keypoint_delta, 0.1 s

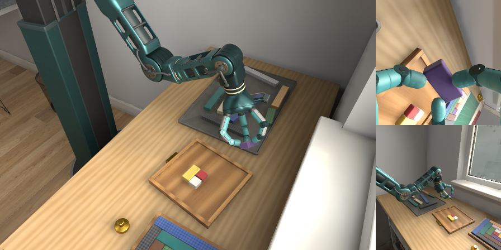R 166 610 537, 20 68 -70, -25 -66 -71, 35, tips 0 -26 136, 24 14 136, -21 12 135. Base. Camera 1473, 0 70 71, 100 0 0

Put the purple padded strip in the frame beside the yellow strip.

R484501479468498493450526521t500502499i496498498m502499499 B500500500
